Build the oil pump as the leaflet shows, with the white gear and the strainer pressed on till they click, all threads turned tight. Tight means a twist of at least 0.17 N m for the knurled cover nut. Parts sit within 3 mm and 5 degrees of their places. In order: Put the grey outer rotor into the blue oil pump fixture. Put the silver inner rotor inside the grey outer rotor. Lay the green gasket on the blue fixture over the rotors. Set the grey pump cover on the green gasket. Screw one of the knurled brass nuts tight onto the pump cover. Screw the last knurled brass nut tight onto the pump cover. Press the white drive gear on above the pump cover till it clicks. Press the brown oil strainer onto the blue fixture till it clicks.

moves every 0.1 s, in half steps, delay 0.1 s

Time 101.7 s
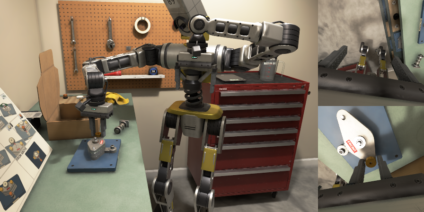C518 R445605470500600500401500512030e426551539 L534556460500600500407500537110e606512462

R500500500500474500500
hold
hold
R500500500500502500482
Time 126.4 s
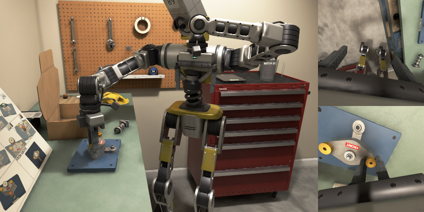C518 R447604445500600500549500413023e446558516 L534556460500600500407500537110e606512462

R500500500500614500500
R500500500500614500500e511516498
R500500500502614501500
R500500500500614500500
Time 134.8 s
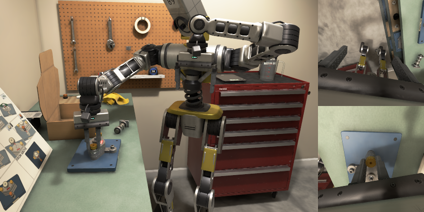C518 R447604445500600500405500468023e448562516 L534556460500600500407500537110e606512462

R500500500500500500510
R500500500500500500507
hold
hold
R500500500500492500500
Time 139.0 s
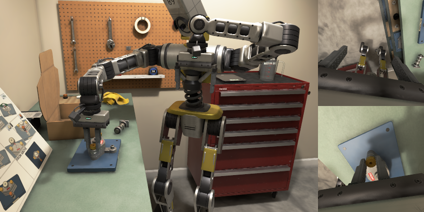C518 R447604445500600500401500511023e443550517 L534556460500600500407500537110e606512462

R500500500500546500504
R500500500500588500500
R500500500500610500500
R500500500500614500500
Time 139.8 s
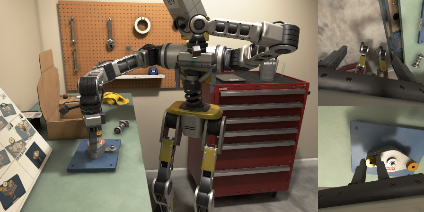C518 R447604445500600500470500595023e444552517 L534556460500600500407500537110e606512462

R500500500500614500500
R500500500500616500500
R500500500500616500500
R500500500500614500500
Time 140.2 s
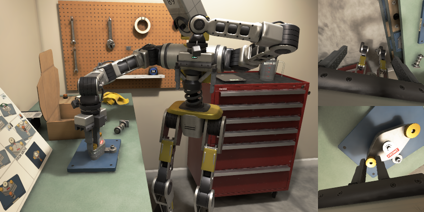C518 R447604445500600500551500586023e444553517 L534556460500600500407500537110e606512462

R500500500500614500500
R500500500500614500500
R500500500500614500500
R500500500500614500500
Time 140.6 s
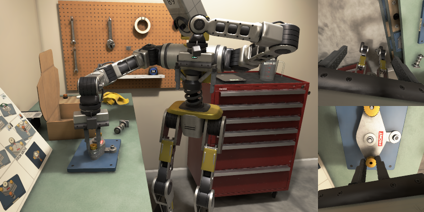C518 R447604445500600500598500520023e444555516 L534556460500600500407500537110e606512462

R500500500500614500500
R500500500500614500500
R500500500500614500500e508516498
R500500500500614500500
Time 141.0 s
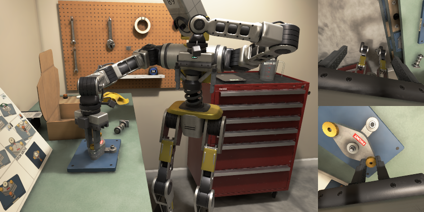C518 R447604445500600500581500441023e445556516 L534556460500600500407500537110e606512462

R500500500500614500500
R500500500500614500500
R500500500500614500500
R500500500500614500500
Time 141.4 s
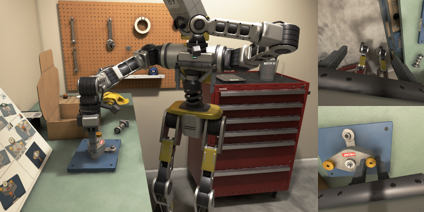C518 R447604445500600500510500401023e446559516 L534556460500600500407500537110e606512462

R500500500500614500500
R500500500500616500500
R500500500500616500500
R500500500500606500500
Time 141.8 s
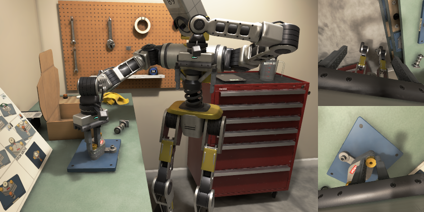C518 R447604445500600500433500426023e448561516 L534556460500600500407500537110e606512462

R500500500500566500500
R500500500500526500500
hold
hold
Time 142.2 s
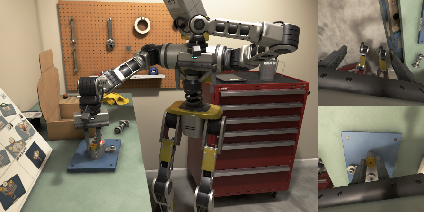C518 R447604445500600500405500468023e448562516 L534556460500600500407500537110e606512462

R500500500500500500510
R500500500500500500507
hold
hold
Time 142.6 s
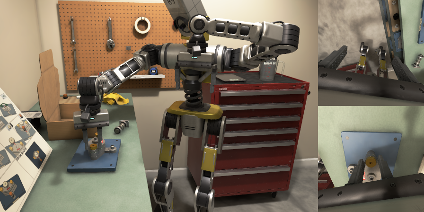C518 R447604445500600500405500469032e448562516 L534556460500600500407500537110e606512462

R500500500500492500500
R500500500500452500500
R500500500500412500500
R500500500500390500500
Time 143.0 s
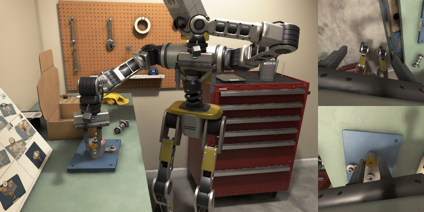C518 R447605445500600500410500456030e448561516 L534556460500600500407500537110e606512462

R500500500500386500500
R499500502500386500500
R499500502500386500500e497498501
R500500500500386500500
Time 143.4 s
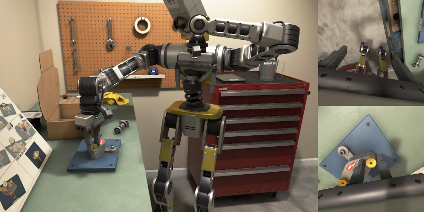C518 R447605445500600500471500404030e446559516 L534556460500600500407500537110e606512462

R501500498500386500500
R498500499500386500500
R500500500500386500500
R500500500500386500500
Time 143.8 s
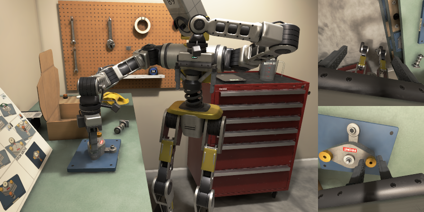C518 R447605445500600500551500414030e446558516 L534556460500600500407500537110e606512462

R500498500500386500500
R500498500500386500500
R500500500500386500500
R500500500500386500500
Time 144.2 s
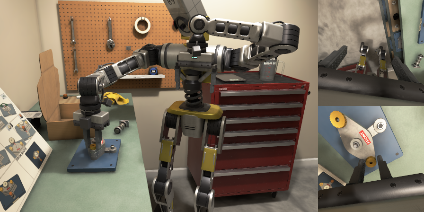C518 R447604445500600500598500481030e445555516 L534556460500600500407500537110e606512462

R500500500500386500500
R500500500501386498500
R500500500501386498500
R500500500500386500500
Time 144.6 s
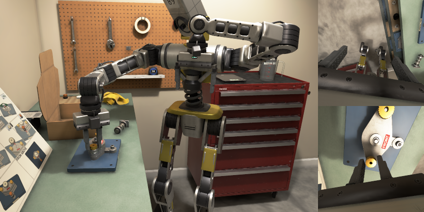C518 R447604445500600500580500560030e444553516 L534556460500600500407500537110e606512462

R500500500498386499500
R500500500500386500500
R500500500500386500500
R500500500500386500500e500502500
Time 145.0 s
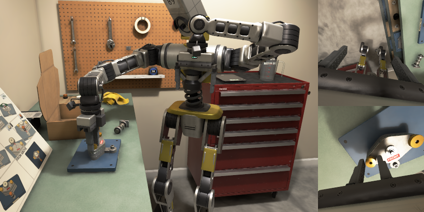C518 R447604445500600500509500600030e443552517 L534556460500600500407500537110e606512462

R500500500501386498500
R500500500500386500500
R500500500500386500500
R500500500500386500500
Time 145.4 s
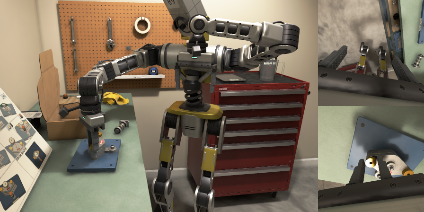C518 R447605445500600500432500574030e443552517 L534556460500600500407500537110e606512462

R500500500500394500500
R500500500500432500500
R500500500500474500500
hold
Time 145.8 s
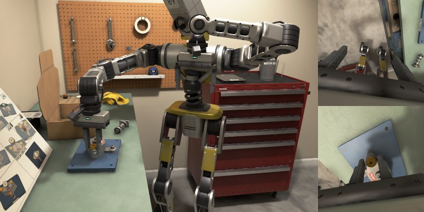C518 R447604445500600500401500513030e443550517 L534556460500600500407500537110e606512462

R500500500500500500482
hold
hold
hold
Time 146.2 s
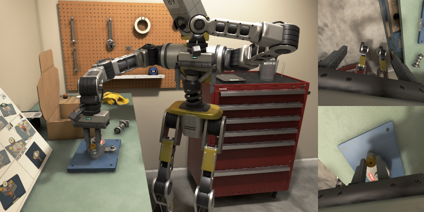C518 R447605445500600500401500511023e443550517 L534556460500600500407500537110e606512462

R500500500500508500500
R500500500500542500500
R500500500500580500500
R500500500500600500500
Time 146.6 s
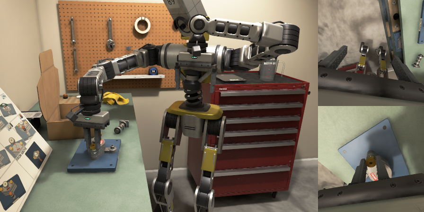C518 R447605445500600500405500531023e443550517 L534556460500600500407500537110e606512462

R500500500500602500500
R500500500500602500500
R500500500500604500500
R500500500500604500500
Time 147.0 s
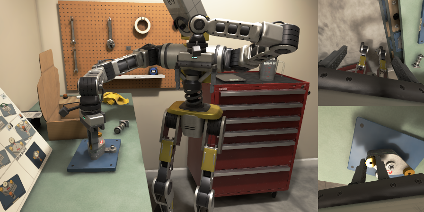C518 R447605445500600500451500587023e443551517 L534556460500600500407500537110e606512462

R500500500500604500500
R500500500500604500500e504510498
R500500500500602500500
R500500500500602500500
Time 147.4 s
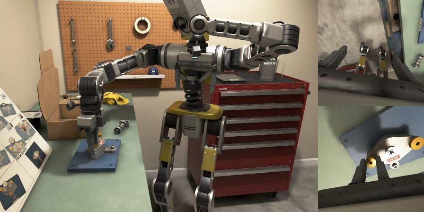C518 R447605445500600500525500597023e443553517 L534556460500600500407500537110e606512462

R500500500500604500500
R500500500500604500500
R500500500500604500500
R500500500500604500500
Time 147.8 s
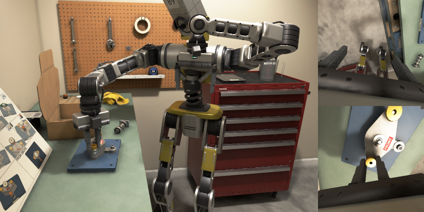C518 R447605445500600500584500555023e444554517 L534556460500600500407500537110e606512462

R500500500500600500500
R500500500500564500500
R500500500500526500500
hold
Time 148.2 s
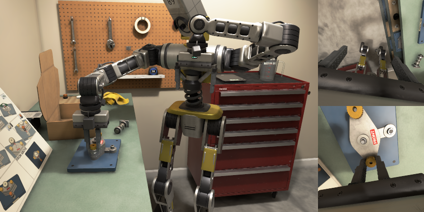C518 R447605445500600500600500503023e444555517 L534556460500600500407500537110e606512462

hold
R500500500500502500510
R500500500500502500509
hold
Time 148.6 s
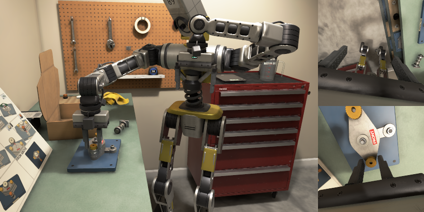C518 R447605445500600500600500502032e444555517 L534556460500600500407500537110e606512462

hold
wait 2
R500476500
R498452506
R489444531500496500500e470488523
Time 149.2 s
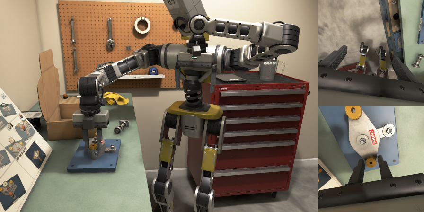C518 R447603445500600500600500501032e444554516 L534556460500600500407500537110e606512462

R475452561500494500503e449504550
R463470586500492500500e435512574
R461486599500490500503e432512589
R461496604501488498500e432494599
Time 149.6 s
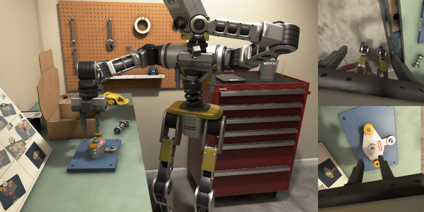C518 R443593456500600499600500505035e435554526 L534556460500600500407500537110e606512462

R459498606503488499500e441488600
R459498606503488499500e452488603
R461498604501488498504
R461496604501488498500
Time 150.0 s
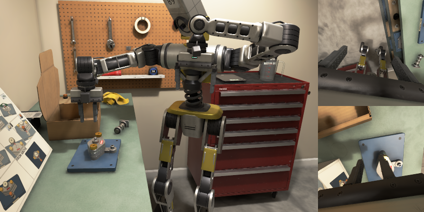C518 R434592478499600500599501513038e422552548 L534556460500600500407500537110e606512462

R459496606501488498500
R461496604501490498500
R461496604501490498504
R461496604500488500500
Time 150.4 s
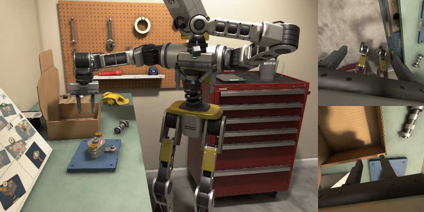C518 R426591500500600500598500522042e417548571 L534556460500600500407500537110e606512462

R459496603502488501500
R459496603502490501500
R462494602501490498504
R461494604501488498500
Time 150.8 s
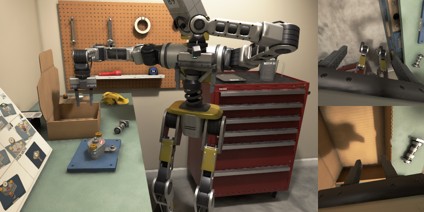C518 R418590522499600500596501530046e420538595 L534556460500600500407500537110e606512462

R459496603500488500500e546452585
R459496603500490500500
R461496604500490500504
R461496604502488501500
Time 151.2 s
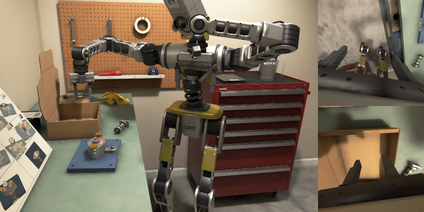C518 R410589544500600499593500537050e430527613 L534556460500600500407500537110e606512462

R461496604502488501500
R459494603501488498500
R459494603501490498505
R459496603500490500500e541494533
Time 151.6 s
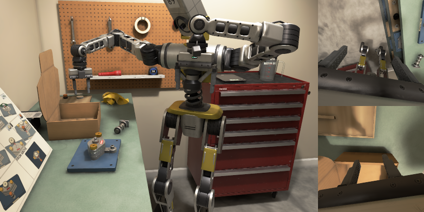C518 R401588567500600500589500545054e442520625 L534556460500600500407500537110e606512462

R461496604500488500500e537502530
R462496602500488500500
R462496602502488501504
R459496603502488501500
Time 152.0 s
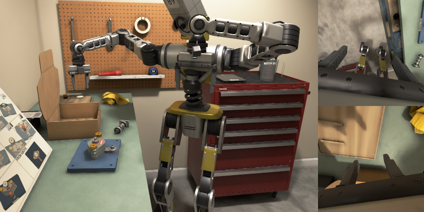C518 R393587589500600499585500552059e450520631 L534556460500600500407500537110e606512462

R459496603502488501500
R460502601500488500500
R460508601500488500500e496520502
R461520599502488501500e487526498
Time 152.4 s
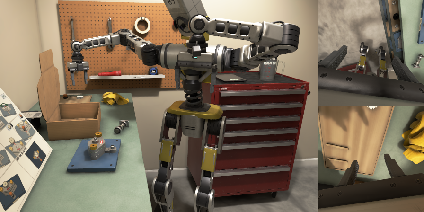C518 R385587611500600499581500559063e452521633 L534556460500600500407500537110e606512462

R462532598502490501503e476532493
R464544592502490501500
R466554581502490501500
R474560560502492501500
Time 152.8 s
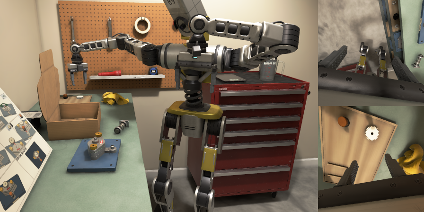C518 R377593632500600499576500565066e448527632 L534556460500600500407500537110e606512462

R482560536
R492554516
R497544505
R500526500
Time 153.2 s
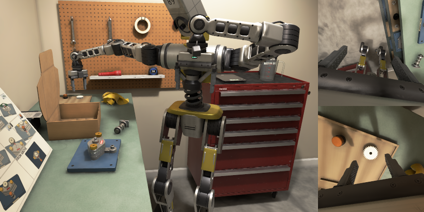C518 R373605641500600500574500568066e443535629 L534556460500600500407500537110e606512462

hold
hold
hold
hold
R500502500500494500497
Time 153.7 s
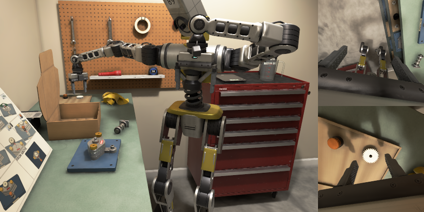C518 R373609641500600500574500568066e442536628 L534556460500600500407500537110e606512462

R500502500500486500493
R500502500500482500500
R500504500500480500497
R499504502500480500500
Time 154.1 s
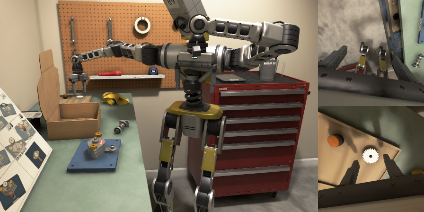C518 R373609641500600500568500573059e442537628 L534556460500600500407500537110e606512462

R497506501500482500500
R498518499500488500500
R500530500
R500532500
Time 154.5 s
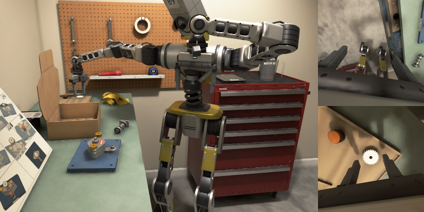C518 R373611641500600500558500581056e442538628 L534556460500600500407500537110e606512462

R500524500
R500512500
R500504500
hold
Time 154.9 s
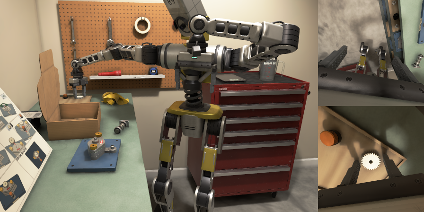C518 R373616641500600500558500581056e441541627 L534556460500600500407500537110e606512462

hold
R500500500500500500482
hold
hold
hold
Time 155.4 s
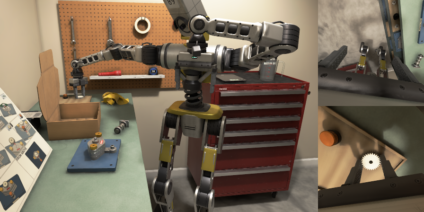C518 R373616641500600500558500581043e441541627 L534556460500600500407500537110e606512462

hold
R500500500500500500493
R500500500500500500504
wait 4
R500476500
R502450497
R507426486e519464518
R513414470e529458522
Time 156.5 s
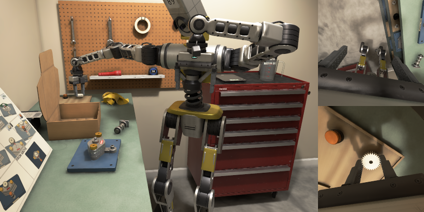C518 R373611641500600500558500581042e442538628 L534556460500600500407500537110e606512462

R521414451
R528422434
R532432420
R534442414
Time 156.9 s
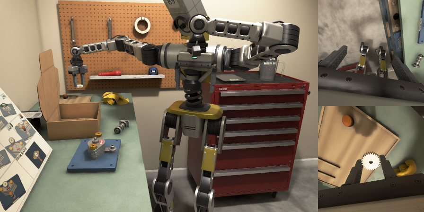C518 R377594631499600500558500581042e449528633 L534556460500600500407500537110e606512462

R537458407499502497500
R539474403e511484502
R540490399
R542500400
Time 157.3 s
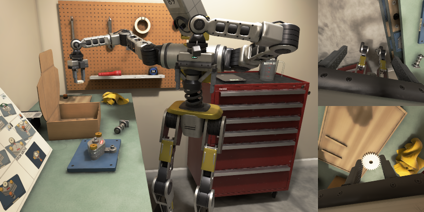C518 R385584612500600501559499581042e453521634 L534556460500600500407500537110e606512462

R540504399
R541504397497502501500
R541506397
R542506400e469508479
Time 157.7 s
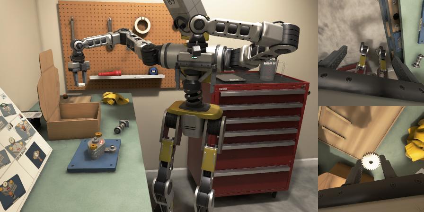C518 R393584590500600500559500581042e451519632 L534556460500600500407500537110e606512462

R540506399
R540506399500502500500
R542506400
R542506400
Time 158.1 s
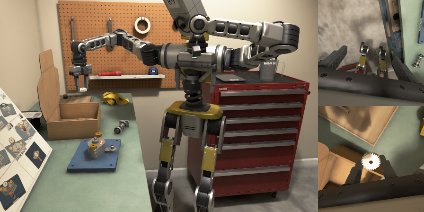C518 R402586568500600500560500580042e443520626 L534556460500600500407500537110e606512462

R540506399
R540504399
R541504397498502499500
R543506398
